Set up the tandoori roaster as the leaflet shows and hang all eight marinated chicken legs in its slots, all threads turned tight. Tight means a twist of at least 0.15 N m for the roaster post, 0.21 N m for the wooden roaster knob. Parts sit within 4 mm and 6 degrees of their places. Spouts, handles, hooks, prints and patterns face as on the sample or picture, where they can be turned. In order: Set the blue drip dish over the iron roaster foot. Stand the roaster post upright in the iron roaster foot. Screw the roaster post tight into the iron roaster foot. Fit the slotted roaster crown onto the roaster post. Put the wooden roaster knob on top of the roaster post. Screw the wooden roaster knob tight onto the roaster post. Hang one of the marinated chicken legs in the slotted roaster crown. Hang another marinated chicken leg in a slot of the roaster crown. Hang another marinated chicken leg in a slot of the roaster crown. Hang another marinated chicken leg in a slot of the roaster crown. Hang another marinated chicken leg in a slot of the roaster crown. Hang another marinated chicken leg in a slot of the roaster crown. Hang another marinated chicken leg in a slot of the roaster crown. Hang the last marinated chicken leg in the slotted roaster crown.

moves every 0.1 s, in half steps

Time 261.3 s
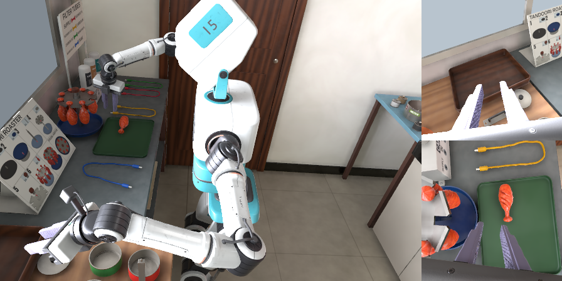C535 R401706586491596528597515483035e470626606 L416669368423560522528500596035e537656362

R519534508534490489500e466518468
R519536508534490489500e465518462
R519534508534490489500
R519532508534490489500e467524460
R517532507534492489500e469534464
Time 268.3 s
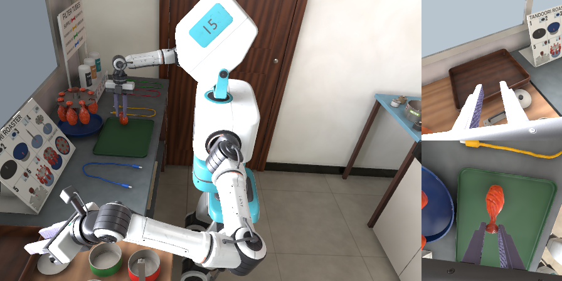C535 R410720595501599483600500503024e483645623 L417669368423560522528500596035e538656362

R501482503467502499500
R501482503467502499500
R501476503464500500500
R499468502464500500500
R499462502467500499500
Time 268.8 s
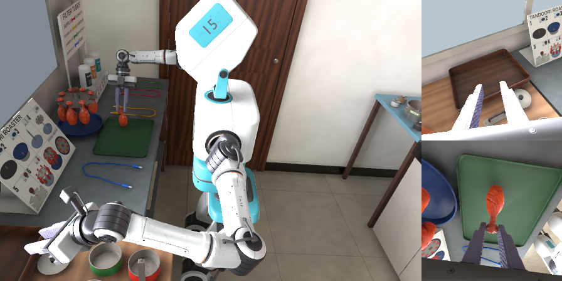C535 R410713596501587451600500502024e485649625 L416669368423560522528500596035e538656362

R500458500467500499500
R500454500467500499500
R500456500468500500500
R500466500477500501500
R500478500486500500500
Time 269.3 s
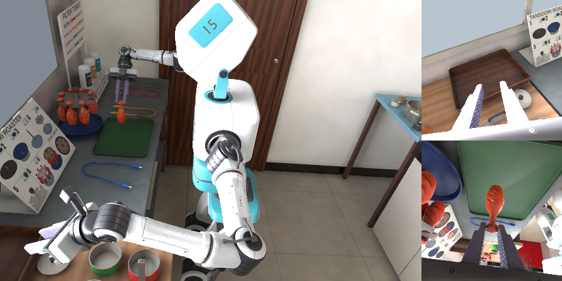C535 R410702596501569427600501502024e481652623 L416669368423560522528500596035e538656362

hold
hold
hold
hold
R494494498500506500500
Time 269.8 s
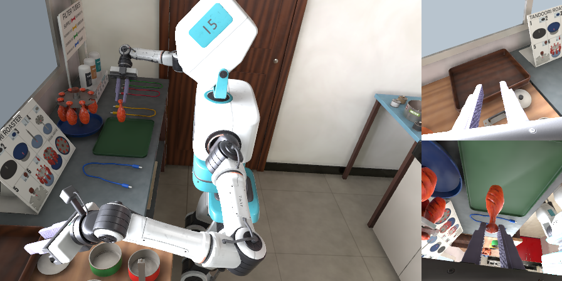C535 R410701596501567426600500502024e481652622 L416669368423560522528500596035e538656362

R486490495498512499500
R477482491500520500500
R466476489500530500500e529484517
R462472489500536500500
R459476489500536500500
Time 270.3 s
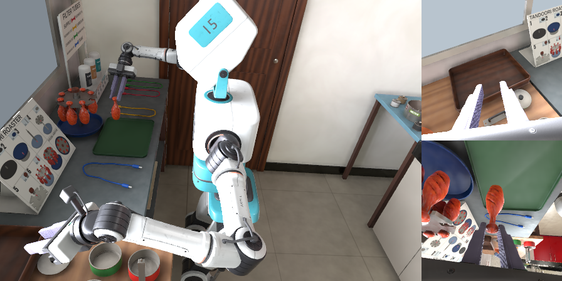C535 R404697594488567427599500483024e486649626 L416669368423560522528500596035e538656362

R456482487499536502500
R454488486499538502500
R456494487500536500500
R455496489500532500500
R458498491500526500500
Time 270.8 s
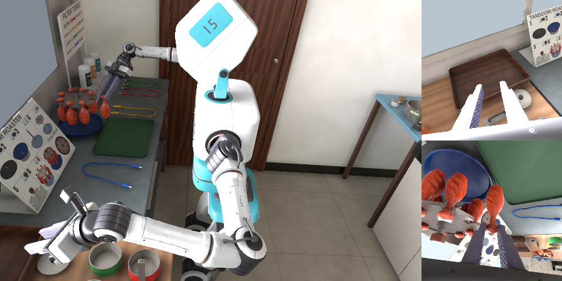C535 R390693590461567436586500448024e492648629 L417669368423560522528500596035e538656362

R463500494500518500500
R467500499
R466500504
R466502504
R466504504
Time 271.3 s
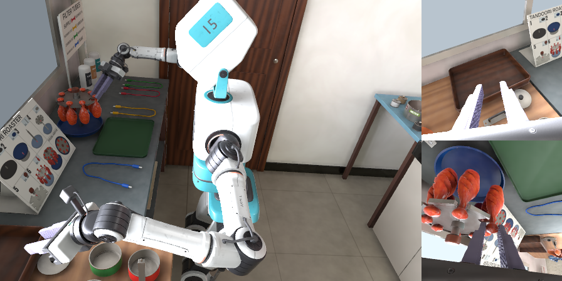C535 R380694590457567440581500442024e485648625 L416669368423560522528500596035e538656362

R472506503
R480506501
R490504500499502502500
R497504501500502500511
hold
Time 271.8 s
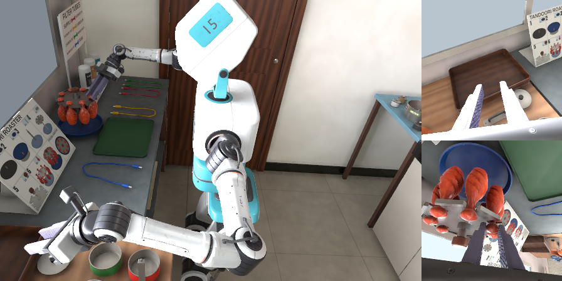C535 R376695590456567440581500441024e480649622 L417669368423560522528500596035e538656362

hold
hold
hold
hold
hold
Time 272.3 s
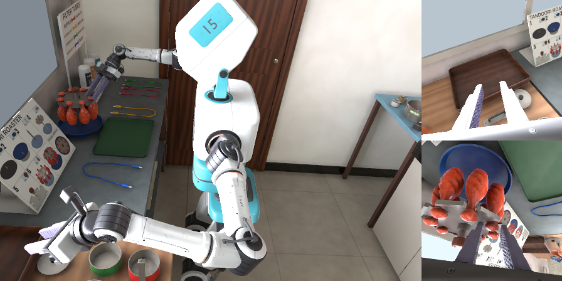C535 R376695590456567440581500441035e480649622 L417669368423560522528500596035e538656362

hold
hold
hold
hold
hold
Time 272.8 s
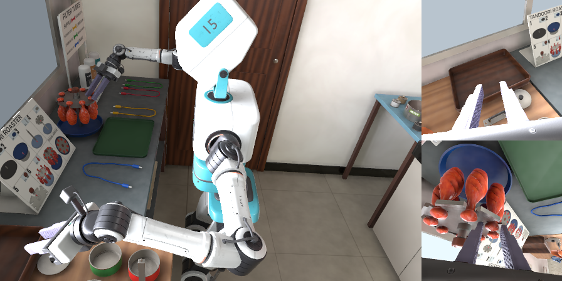C535 R376695590456567440581500441035e480649622 L417669368423560522528500596035e538656362

hold
hold
hold
hold
hold
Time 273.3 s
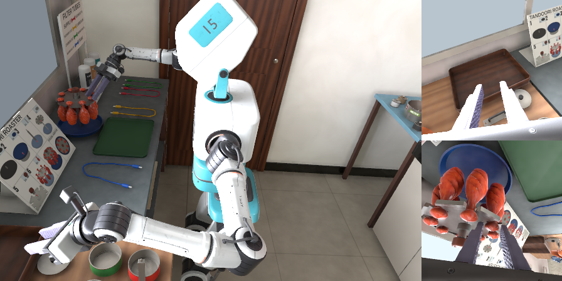C535 R376695590456567440581500441035e480649622 L417669368423560522528500596035e538656362

hold
hold
hold
R500496500
R500490500
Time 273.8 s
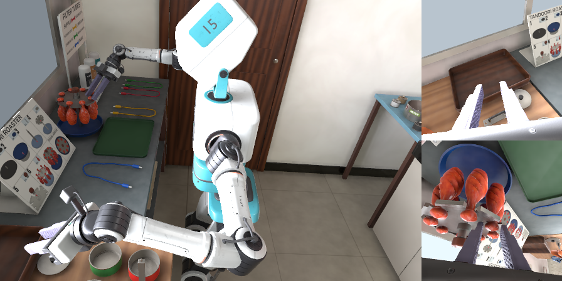C535 R376695590456567440581500441035e480649622 L417669368423560522528500596035e538656362

R505480503
R512472511499500502525
R526468522
R539466531e536482522
R551464542
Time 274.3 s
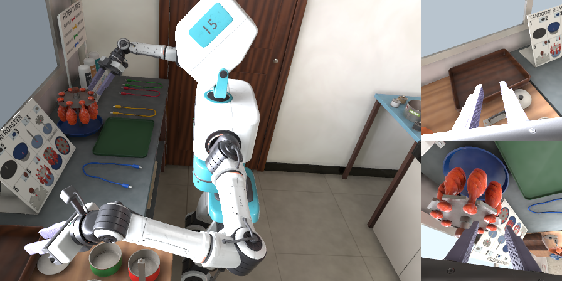C535 R381688595456566440581500441060e486646625 L416669368423560522528500596035e538656362

R562468547
R568472553
R566474552
R557476544
R546482536501498498500
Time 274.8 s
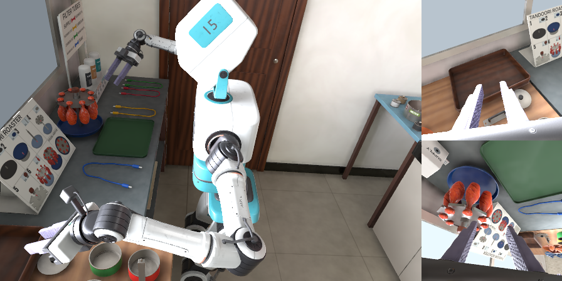C535 R398680608455566440581501441060e501646633 L417669368423560522528500596035e538656362

R531488526
R519494515
hold
R502498501
hold
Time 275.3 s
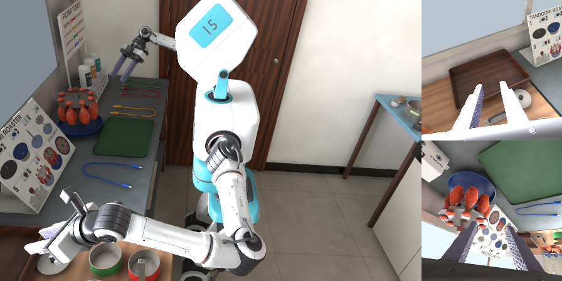C535 R403678612456567440581500442060e504647634 L417669368423560522528500596035e538656362

hold
hold
hold
hold
hold
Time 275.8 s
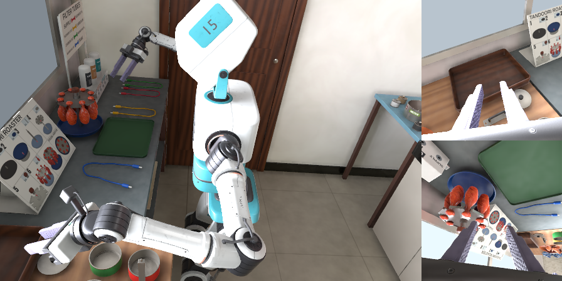C535 R403678612456567440581500442060e504646634 L417669368423560522528500596035e538656362

hold
hold
hold
hold
hold
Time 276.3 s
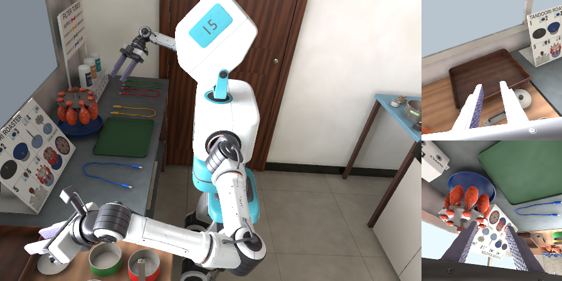C535 R403678612456567440581500442060e504646634 L417669368423560522528500596035e538656362

hold
hold
hold
hold
hold
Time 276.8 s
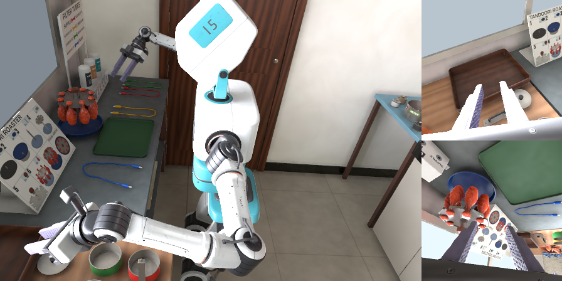C535 R403678612456567440581500442060e504646634 L417669368423560522528500596035e538656362

done
